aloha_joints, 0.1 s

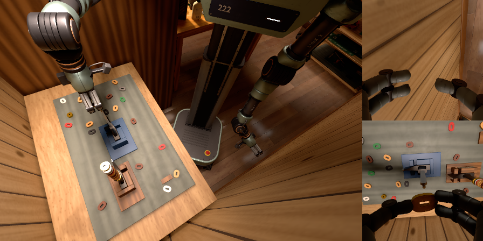R joints -2 61 121 62 -100 -17, 396 -404 1074, 5 -2 -100, 71 70 2, 28, tips 0 -21 127, 12 24 131, -12 24 131. L joints -7 -7 31 -85 -51 106, 201 331 629, 18 71 -69, -77 -33 -54, 33, tips 0 26 130, 12 -24 131, -12 -24 131. Torso joints 858. Base. Camera 646 -92 1547, -49 -4 -87, -24 97 9
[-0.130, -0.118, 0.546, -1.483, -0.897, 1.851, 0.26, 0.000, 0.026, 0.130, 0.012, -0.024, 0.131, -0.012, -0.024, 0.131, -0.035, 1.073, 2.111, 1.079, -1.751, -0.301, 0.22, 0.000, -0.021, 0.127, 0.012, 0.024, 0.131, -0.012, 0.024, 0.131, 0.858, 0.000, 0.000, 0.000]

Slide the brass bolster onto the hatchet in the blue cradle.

[-0.131, -0.117, 0.546, -1.483, -0.896, 1.853, 0.26, 0.000, 0.025, 0.129, 0.012, -0.024, 0.131, -0.012, -0.024, 0.131, 0.018, 0.991, 2.012, 1.053, -1.791, -0.402, 0.11, 0.000, -0.009, 0.123, 0.012, 0.008, 0.122, -0.012, 0.009, 0.122, 0.858, 0.000, 0.000, 0.000]
